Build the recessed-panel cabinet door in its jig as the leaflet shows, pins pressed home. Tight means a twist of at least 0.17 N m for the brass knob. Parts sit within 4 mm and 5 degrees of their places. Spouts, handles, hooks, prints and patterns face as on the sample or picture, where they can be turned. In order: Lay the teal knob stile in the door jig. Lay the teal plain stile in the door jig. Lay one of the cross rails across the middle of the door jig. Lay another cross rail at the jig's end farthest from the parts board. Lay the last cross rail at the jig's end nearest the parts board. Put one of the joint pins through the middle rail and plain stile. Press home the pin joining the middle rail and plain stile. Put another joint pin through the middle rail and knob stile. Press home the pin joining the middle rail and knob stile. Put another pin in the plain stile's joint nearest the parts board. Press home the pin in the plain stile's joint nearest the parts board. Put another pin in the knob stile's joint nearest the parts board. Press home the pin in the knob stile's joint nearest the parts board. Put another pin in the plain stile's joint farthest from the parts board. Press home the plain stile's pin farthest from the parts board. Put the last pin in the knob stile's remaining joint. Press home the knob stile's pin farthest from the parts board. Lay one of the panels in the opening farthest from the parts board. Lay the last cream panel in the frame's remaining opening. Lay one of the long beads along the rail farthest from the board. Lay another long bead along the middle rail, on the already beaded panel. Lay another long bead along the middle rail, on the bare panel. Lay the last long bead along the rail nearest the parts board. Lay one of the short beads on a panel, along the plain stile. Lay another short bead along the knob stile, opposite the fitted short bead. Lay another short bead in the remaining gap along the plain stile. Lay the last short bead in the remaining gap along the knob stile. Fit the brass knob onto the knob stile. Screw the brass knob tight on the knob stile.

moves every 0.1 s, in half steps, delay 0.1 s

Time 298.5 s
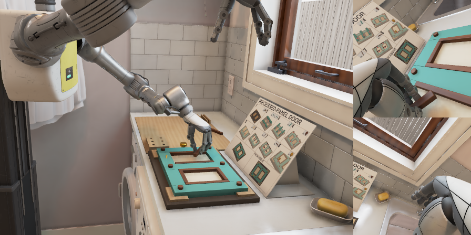C516 R543506459500600500600500495103t509490633i525612635m507613635r489613631e469494400 L532619551505600498409505541008t516463635i525439636m506439635r489439632e458575638

L499500502499500502500t502481494
L501506503494506504500t502481494
L503514503489512506500t502481494
L502522505489508504500t502481493r500504498
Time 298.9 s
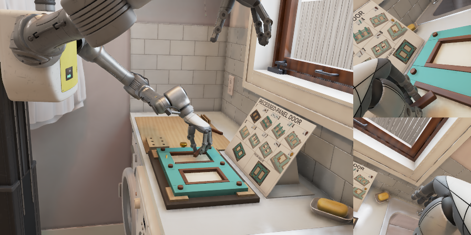C516 R543506459500600500600500495103t509490633i525612635m507613635r489613631e469494400 L532620551503600496410505542008t516464635i525439636m506439635r489439632e458575638

L501524503495498502500t502481493
L501518503497484501500t502481494
L504506502498472499500t502481494r500503499
L505500502500468500500t502481494
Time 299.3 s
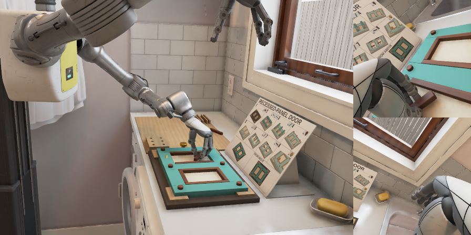C516 R543506459500600500600500495103t509490633i525612635m507613635r489613631e469494400 L533624552501600491409504541008t516464635i525439636m506439635r489440631e456577638

L505500502500466500500t502481494
L505500502501466498500t502481494e498524466
L505502502501466498500t502481494
L505502502500466500500t502481494
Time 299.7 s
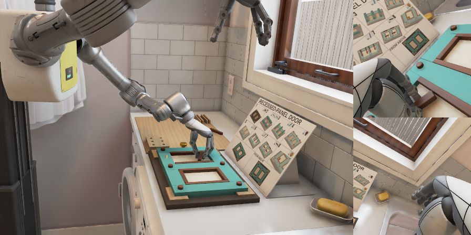C516 R543506459500600500600500495103t509490633i525612635m507613635r489613631e469494400 L535625552503600491401505516008t516464635i525439636m506439635r489440632e454583632

L505500502500466500500t502481494
L505500502500472500500t502481494m500503499
L502500501500480500500t502481494
L499500502501490498500t502481494
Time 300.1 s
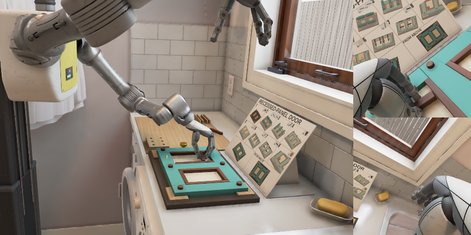C516 R543506459500600500600500495103t509490633i525612635m507613635r489613631e469494400 L537625552505600492400504492008t516464635i525439636m506439635r489440632e454588624

L499500502501496498500t502481494
Lt502481494
Lt502481494
L497498501501500498500t502485496i498508497m500502499r500503499
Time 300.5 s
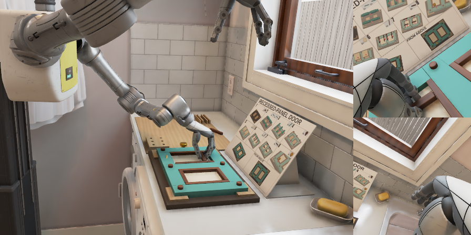C516 R543506459500600500600500495103t509490633i525612635m507613635r489613631e469494400 L537625552506600493401505487008t516464635i525439636m506439635r489440632e454589622

L495498502504498491500t500495499i499503499m500501500r500501500
L493498501509494480500t500501500i500499500m500499500r500499500e491508496
L491496500510490472500
L493494501511488470500i500499500m500499500r500499500
